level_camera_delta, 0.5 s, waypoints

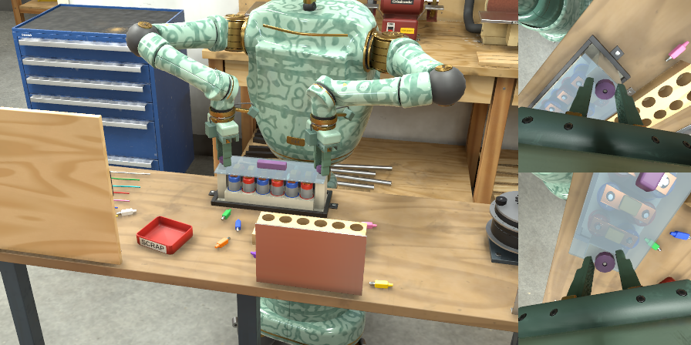R -105 801 1523, 0 100 0, 42 0 -91, 33. L 157 799 1465, 0 100 -1, 35 -1 -94, 33. Base. Camera 917, -1 49 87, 100 1 0

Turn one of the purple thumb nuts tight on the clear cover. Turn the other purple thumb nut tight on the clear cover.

R500500500500440500467 L500500500501380500467 B500500500
